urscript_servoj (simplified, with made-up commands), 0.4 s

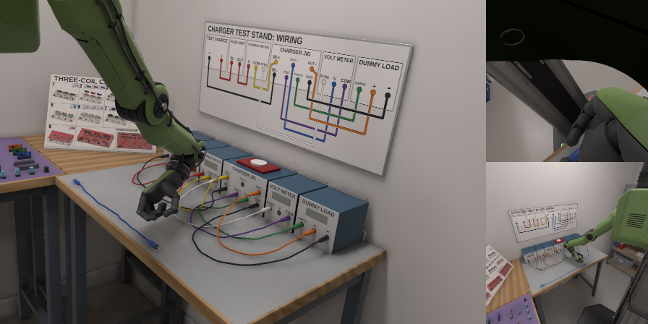R joints 37 -3 25 -111 -90, 358 -174 65, -59 -60 -55, -48 80 -36, 6, tips 17 31 107, 18 63 107, 7 43 74, -10 40 66. Torso joints 920. Base. Camera -435 -694 536, 88 36 -31, 41 -91 11
servoj([0.6435, -0.0486, 0.4307, -1.9292, -1.5696])
rq_move(238)
set_thumb([0.017, 0.031, 0.107])
set_index([0.018, 0.063, 0.107])
set_middle([0.007, 0.043, 0.074])
set_ring([-0.010, 0.040, 0.066])
set_torso([0.920])
set_base([0.000, 0.000, 0.0000])

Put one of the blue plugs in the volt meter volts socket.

servoj([0.6146, -0.0794, 0.4500, -1.9394, -1.9998])
rq_move(237)
set_index([0.018, 0.062, 0.107])
set_middle([0.006, 0.043, 0.074])
set_ring([-0.010, 0.040, 0.065])
set_base([0.000, 0.000, -0.0002])
